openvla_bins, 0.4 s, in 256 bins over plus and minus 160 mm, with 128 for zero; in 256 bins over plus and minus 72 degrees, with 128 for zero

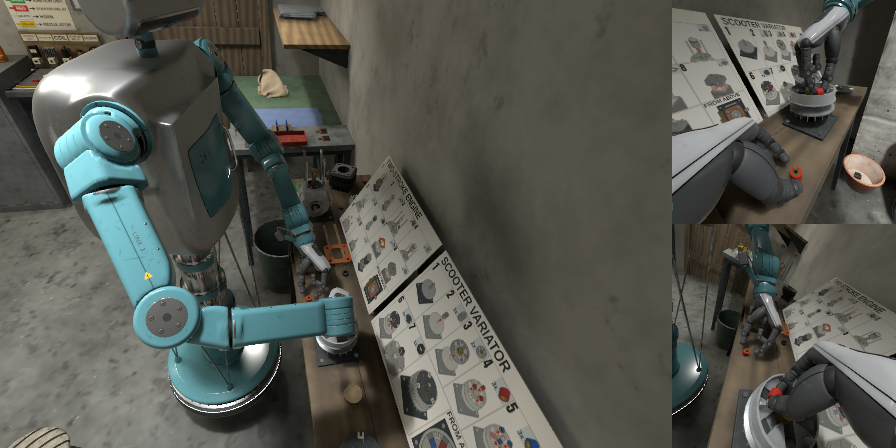R -16 234 848, -21 69 69, 34 -61 72, 2, tips 16 35 125, 16 59 125, 7 45 62. L -74 195 999, -26 96 11, -93 -28 23, 16, tips 15 -25 125, 15 -69 126, 6 -43 74. Base. Camera 836, 6 -75 -66

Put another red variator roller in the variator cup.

128 129 129 128 128 128 0 128 128 128 128 128 128 128 128 128 125 138 129 128 128 128 43 128 128 128 128 128 128 128 128 128 128 128 128
